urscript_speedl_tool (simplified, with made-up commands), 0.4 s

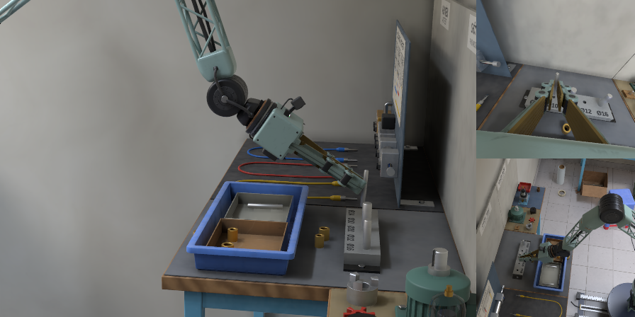R 262 487 1685, 83 55 -9, -10 0 -99, 8. Camera 609, 0 25 97, 100 -1 0

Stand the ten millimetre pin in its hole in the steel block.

speedl(in_tool([-0.043, 0.000, 0.039, 0.01, 0.07, 0.00]), a=5)
rq_move(255)
